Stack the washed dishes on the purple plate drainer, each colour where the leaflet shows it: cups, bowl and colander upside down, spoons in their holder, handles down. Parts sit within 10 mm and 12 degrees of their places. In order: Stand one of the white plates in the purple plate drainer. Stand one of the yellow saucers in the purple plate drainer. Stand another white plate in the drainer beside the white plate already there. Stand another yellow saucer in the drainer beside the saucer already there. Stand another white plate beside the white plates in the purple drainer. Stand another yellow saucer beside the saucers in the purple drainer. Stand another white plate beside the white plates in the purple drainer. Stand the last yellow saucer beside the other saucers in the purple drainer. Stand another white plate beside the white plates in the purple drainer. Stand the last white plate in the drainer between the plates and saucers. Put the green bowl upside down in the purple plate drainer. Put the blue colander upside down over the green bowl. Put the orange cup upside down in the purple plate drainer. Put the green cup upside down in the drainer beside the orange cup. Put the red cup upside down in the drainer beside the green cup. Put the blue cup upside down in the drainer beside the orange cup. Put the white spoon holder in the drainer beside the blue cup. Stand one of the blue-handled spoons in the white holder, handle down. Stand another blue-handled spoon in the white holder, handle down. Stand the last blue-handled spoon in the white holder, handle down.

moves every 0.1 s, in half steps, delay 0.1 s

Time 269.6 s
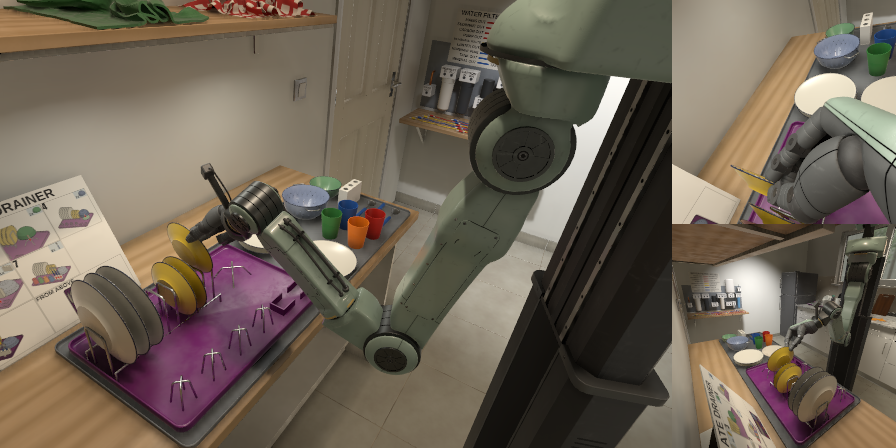C531 R439628435422562511533526591000t519542648i530558649m510559648r487551567e541641382

R502560500t504530488i497488495m497490495
R496562501
R494560501498500498500
R492548500
R490536498
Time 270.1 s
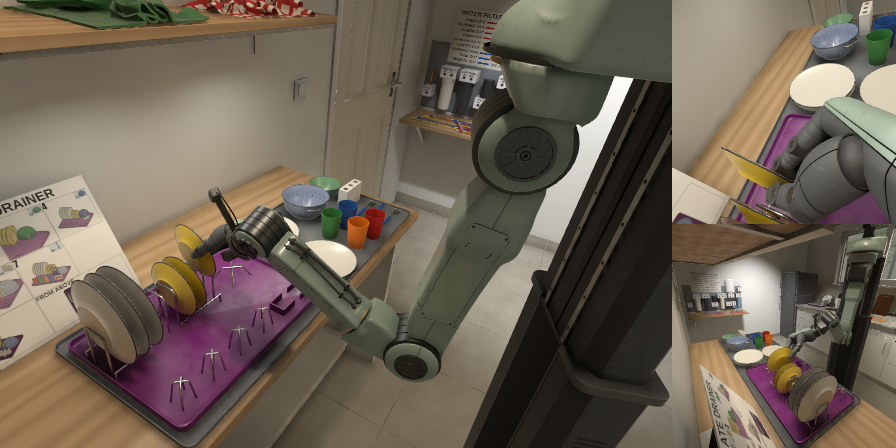C531 R440639435421560511532526591000t520541649i528557649m509561649r487551567e549643380

hold
R493516496
hold
hold
R492510498
R494504499
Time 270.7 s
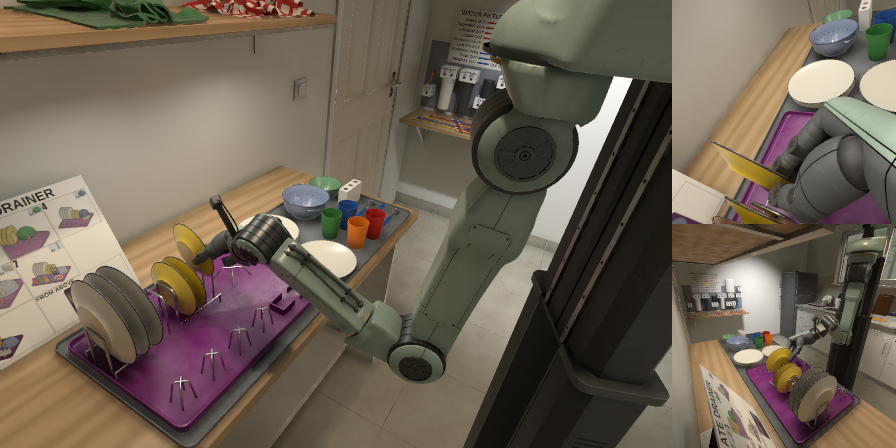C531 R440641436421560511532526591000t517541649i529557649m510563650r487551567e550643379

R496492501
R497480504
R503470505500500500500
R507464506
R507462507i498486493
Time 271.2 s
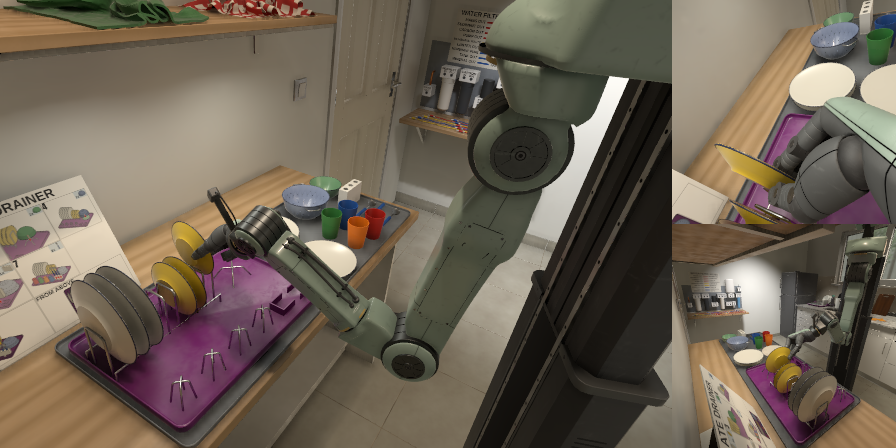C531 R440638436421561511533526591000t518542648i529558649m509562650r487551567e548643380

R505462507500500502500
R505464507
R505466507
R505466507
R503468505
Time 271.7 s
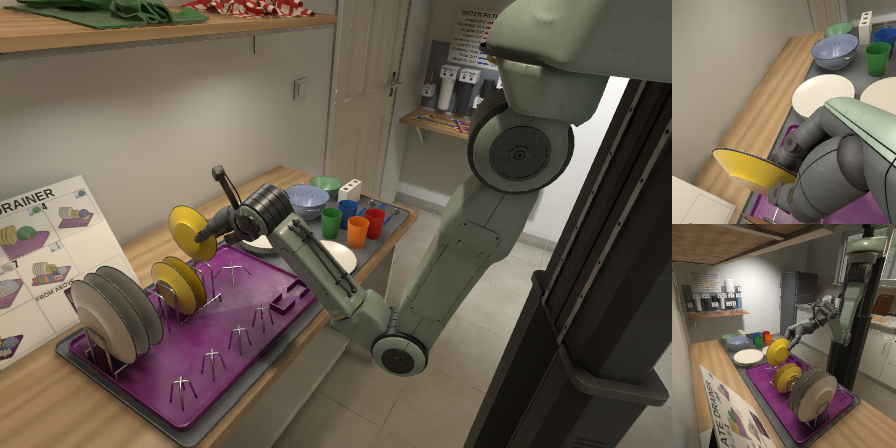C531 R441627438421560511532526591000t518542648i534556649m509562650r487551567e544642382

R501476504
R501486504
R502492502i492486494
hold
hold
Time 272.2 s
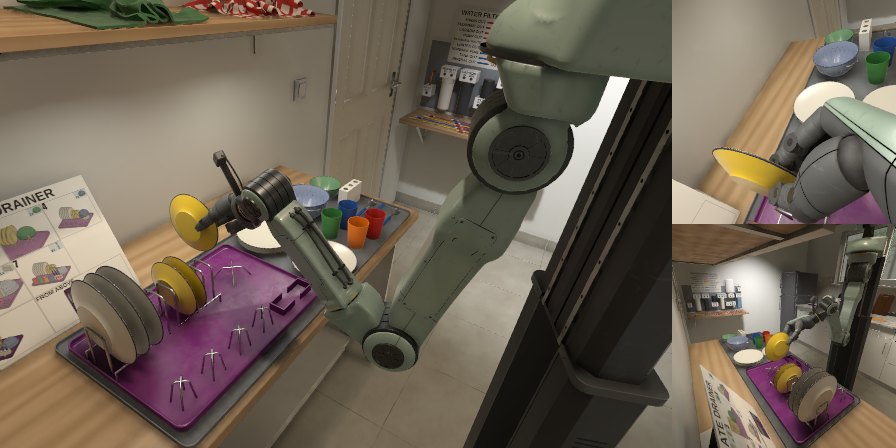C531 R442622439421560511532526591000t518542648i533557649m509562650r487551567e540641384

hold
R497504493500502498500t508529488m497488493
R493506486499502496500
R487510475498504491500
R484512468496504489500
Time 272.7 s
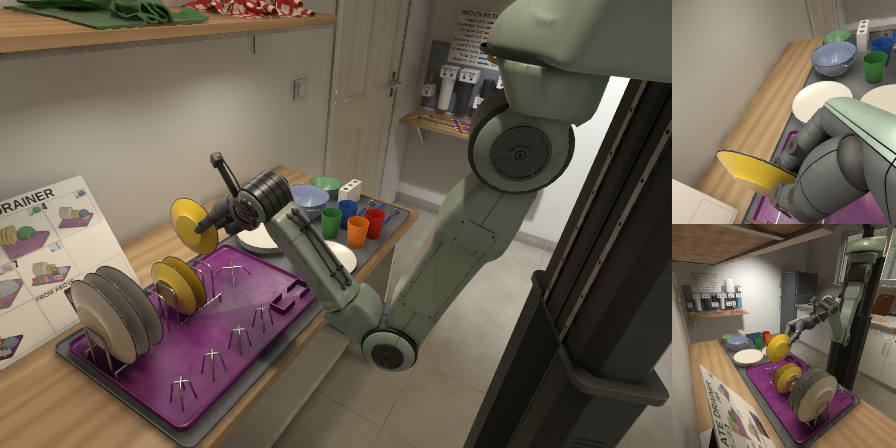C531 R442623438422562511534526590000t516542648i530557649m506561649r487551567e539641383

R484516470496504491500
R488516477497504493500
R495518485499502494500
R499518496i495485492
R500522500
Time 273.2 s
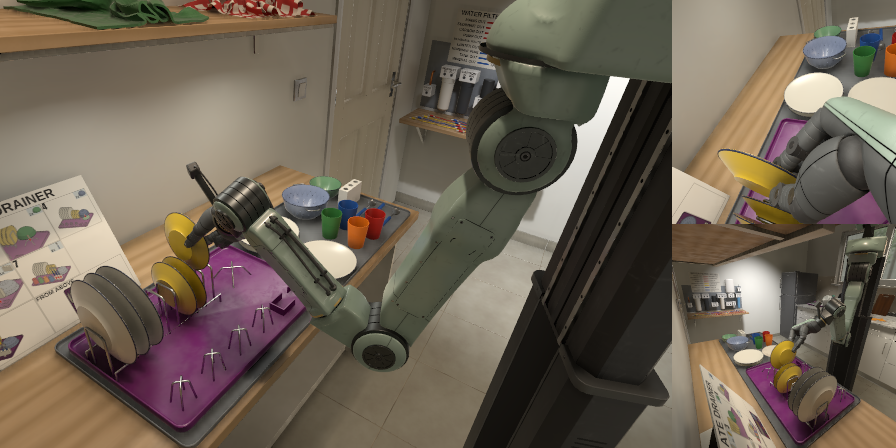C531 R438627431428568513539525588000t516542648i530557649m506561649r487551567e534639382

R502526502
R504532503i493483492
R503536505
R505542505
R505546505
